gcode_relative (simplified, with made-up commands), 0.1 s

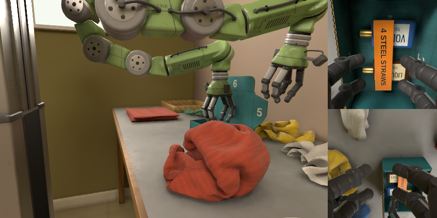R 660 -203 188, -3 25 -97, -100 -9 0, 26, tips 19 -21 147, 18 21 146, -18 21 147, -18 -20 146. L 572 -25 86, 1 0 -100, 100 9 1, 44, tips 18 30 147, 18 -30 147, -18 -30 147, -18 30 147. Base. Camera 148 -660 241, 30 94 -16, 95 -30 0

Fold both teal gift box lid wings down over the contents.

T1 G91 G1 X-0.2 Y-0.3 Z0.0 A0.0 B0.0 C0.0 S26.1
T2 G91 G1 X-1.5 Y13.5 Z7.5 A-0.9 B-0.1 C0.5 S41.5
T2 M100 (thumb) 0.0 -1.0 -0.5
T2 M100 (index) 0.0 1.0 -0.5
T2 M100 (middle) 0.0 1.0 -0.5
T2 M100 (ring) 0.0 -1.0 -0.5
